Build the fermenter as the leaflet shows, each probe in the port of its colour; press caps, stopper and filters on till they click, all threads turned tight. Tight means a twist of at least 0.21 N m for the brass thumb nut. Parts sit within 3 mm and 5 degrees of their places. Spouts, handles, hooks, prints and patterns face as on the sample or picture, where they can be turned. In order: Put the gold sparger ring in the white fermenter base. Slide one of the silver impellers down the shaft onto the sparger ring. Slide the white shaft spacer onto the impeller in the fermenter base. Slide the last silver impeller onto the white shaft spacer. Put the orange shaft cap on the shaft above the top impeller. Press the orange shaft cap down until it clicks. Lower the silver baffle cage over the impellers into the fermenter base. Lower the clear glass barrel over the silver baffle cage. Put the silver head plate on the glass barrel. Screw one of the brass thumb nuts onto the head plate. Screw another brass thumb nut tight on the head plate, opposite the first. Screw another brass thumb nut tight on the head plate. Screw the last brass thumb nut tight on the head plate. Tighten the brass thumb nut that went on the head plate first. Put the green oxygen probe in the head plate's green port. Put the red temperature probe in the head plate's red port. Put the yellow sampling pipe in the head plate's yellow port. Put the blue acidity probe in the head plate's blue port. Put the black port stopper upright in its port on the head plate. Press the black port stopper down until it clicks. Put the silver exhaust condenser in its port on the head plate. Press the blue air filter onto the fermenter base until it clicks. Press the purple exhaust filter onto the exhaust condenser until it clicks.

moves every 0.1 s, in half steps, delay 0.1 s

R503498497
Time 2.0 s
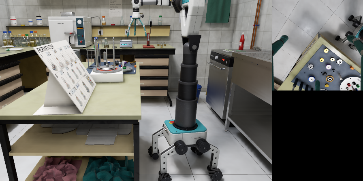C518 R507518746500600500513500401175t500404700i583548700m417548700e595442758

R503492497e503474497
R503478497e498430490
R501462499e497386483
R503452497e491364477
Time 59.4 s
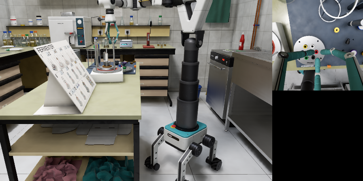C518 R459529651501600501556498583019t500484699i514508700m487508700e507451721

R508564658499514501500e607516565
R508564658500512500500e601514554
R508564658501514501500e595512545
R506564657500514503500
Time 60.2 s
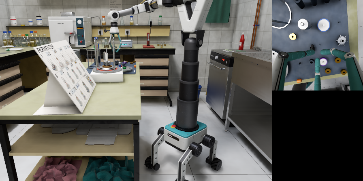C518 R460551702500600500568500573019t500484699i514508700m486508700e538455738

R505560630501512501500
R504550599
R504536565501506501500
R503520534
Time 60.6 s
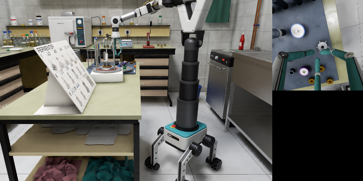C518 R461561723500600500572500569019t500484699i514508700m486508700e544457739

hold
hold
hold
hold
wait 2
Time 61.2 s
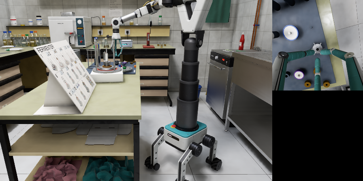C518 R461563726500600500573500568019t500484699i514508700m486508700e545457739

R500498494
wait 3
R500496497
hold
hold
R501510499
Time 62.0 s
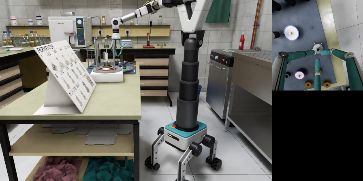C518 R461563725500600500573500568019t500484699i514508700m486508700e544457739

R501524499
R501544501
R500552500e480522492
R500550500e480520492
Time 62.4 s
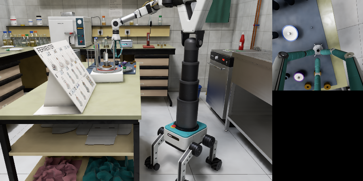C518 R461566725500600500573500568019t500484699i514508700m486508700e543458739

R501538499
hold
hold
hold
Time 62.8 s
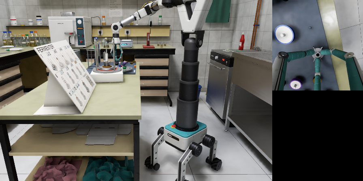C518 R460573726500600500573500568019t500484699i514508700m486508700e541460738

Rt500502500i497499500m503498500
Rt500505500i496498500m505497500
Ri496497500
R501500499t500503499i496497498m504497498
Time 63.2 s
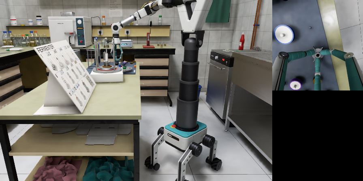C518 R460573726500600500573500568016t500485700i512508700m488507700e541460738

Rt500509496i489493495m512493495
Rt500515493i481489491m519489491
Rt500517493i481488491m520488491
hold
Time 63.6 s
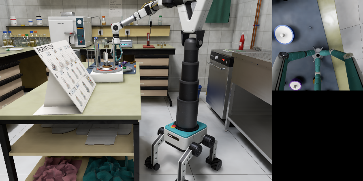C518 R460574726500600500573500568014t500485699i510507699m489507699e541460738

Rt500512496i481489492m519490492
hold
hold
R503484494
R503466489
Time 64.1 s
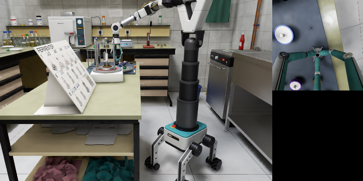C518 R460574726499600500573500568010t500489697i510506699m490505698e541460738

R502438469500498500500
R501416442500496500500i480490492m520491492e506488503
R502402409500494500500
R500400383500492500500
